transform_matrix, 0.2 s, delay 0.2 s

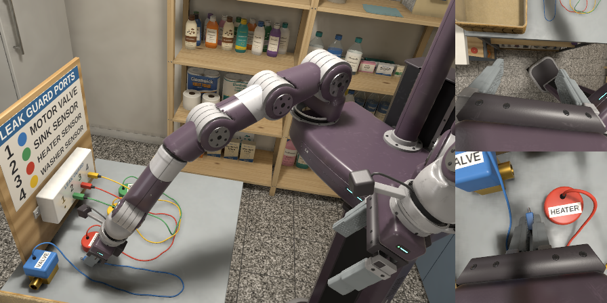R 656 -246 17, 41 -30 -86, -59 -80 0, 12. L 344 216 411, 27 -34 -90, -70 -72 6, 94. Base. Camera 696 426 832, -43 -69 -58, -88 47 10
right matrix: 0.692 -0.594 0.410 0.656 -0.510 -0.804 -0.304 -0.246 0.511 0.001 -0.860 0.017; gripper: 0.012
left matrix: 0.666 -0.696 0.269 0.344 -0.609 -0.715 -0.342 0.216 0.430 0.064 -0.901 0.411; gripper: 0.094
base: 0.000 0.000 0.000

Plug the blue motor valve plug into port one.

right matrix: 0.692 -0.593 0.412 0.655 -0.510 -0.805 -0.303 -0.247 0.512 0.000 -0.859 0.024; gripper: 0.000
left matrix: 0.665 -0.696 0.270 0.344 -0.610 -0.716 -0.341 0.215 0.431 0.062 -0.900 0.411
